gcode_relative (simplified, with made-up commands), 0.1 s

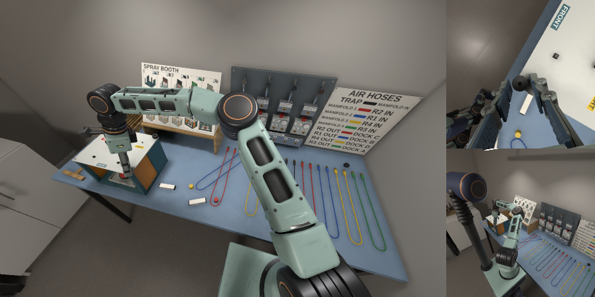R 238 603 219, -17 17 -97, 71 71 0, 34. Base. Head 15 49. Camera -4 156 728, 64 18 -75, 27 -96 0

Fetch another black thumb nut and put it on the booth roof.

G91 G1 X0.0 Y0.0 Z0.0 A0.0 B0.0 C0.0 S37.0
